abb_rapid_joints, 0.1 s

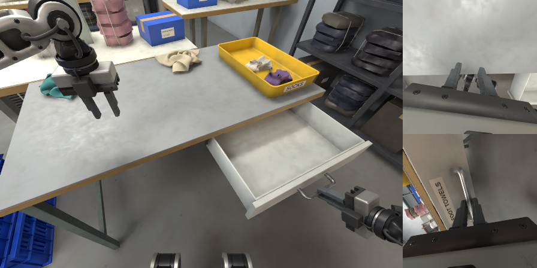R joints -37 88 -27 108 -100 -24 -107, 330 -369 648, 74 35 -57, -52 -25 -82, 12. L joints 83 51 -76 100 -93 99 -121, 456 244 862, 0 0 -100, 19 -98 0, 36. Torso joints 290. Base. Head 0 49. Camera 119 0 1160, 66 0 -75, 0 -100 0
T_ROB_R: MoveAbsJ [-36.7,88.0,-27.4,108.4,-99.7,-24.1,-106.7], vmax, fine, tool0;
T_ROB_R: g_MoveTo 11.7;
T_ROB_L: MoveAbsJ [83.3,51.1,-76.0,99.8,-92.7,99.5,-120.8], vmax, fine, tool0;
T_ROB_L: g_MoveTo 36.4;
Set_torso [290.1];
Set_base [0.0,0.0,0.0];
Set_head [0.0,48.7];

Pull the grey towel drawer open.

T_ROB_R: MoveAbsJ [-37.9,89.8,-28.4,108.7,-99.6,-26.5,-105.4], vmax, fine, tool0;
T_ROB_R: g_MoveTo 0.0;
T_ROB_L: MoveAbsJ [83.2,51.2,-75.9,99.9,-92.7,99.5,-120.8], vmax, fine, tool0;
Set_base [0.2,0.0,0.0];
Set_head [-0.1,48.9];
